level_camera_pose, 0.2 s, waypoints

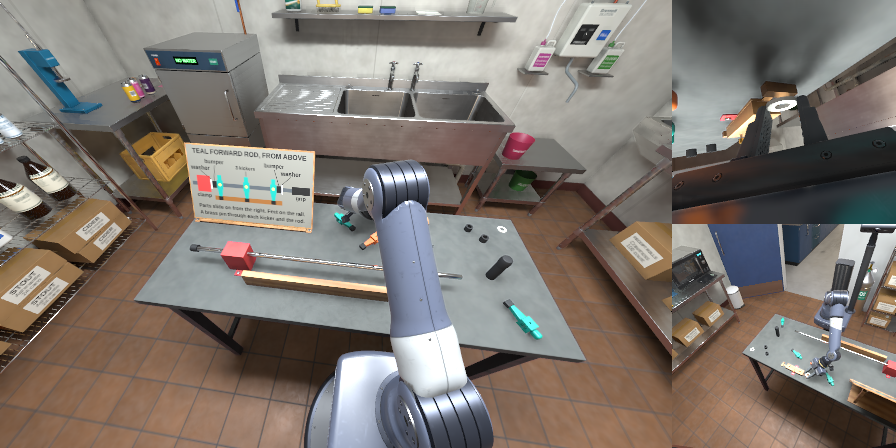R 171 643 640, 56 71 43, -61 0 79, 31. Base. Head 8 48. Camera 1525, 0 74 67, 100 0 0
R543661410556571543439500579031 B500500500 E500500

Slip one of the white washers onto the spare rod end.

R544656408555573540440500580000
